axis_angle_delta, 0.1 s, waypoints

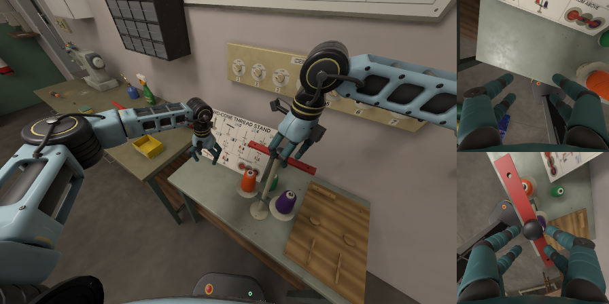R 422 -130 419, 0 1 -100, 62 -79 -1, 37, tips 19 -26 131, 19 27 131, -19 26 131, -19 -26 131. L 540 129 248, 0 0 -100, -17 -98 0, 59, tips 19 37 131, 19 -38 131, -19 -37 131, -19 37 131. Base. Camera 134 6 731, 68 5 -74, 8 -100 0

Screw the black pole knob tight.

right position: 1.3 -0.8 0.0; rotation: 0.01 0.00 1.00 45.6; gripper: 3.7; thumb: 0.0 0.0 0.0; index: 0.0 0.0 0.0; middle: 0.0 0.0 0.0; ring: 0.0 0.1 -0.1
left position: 0.0 0.0 -0.1; gripper: 5.8; thumb: 0.0 0.0 0.0; index: 0.0 0.0 0.0; middle: 0.0 0.1 -0.1; ring: 0.0 0.0 0.0
base: 0.0 0.0 0.0
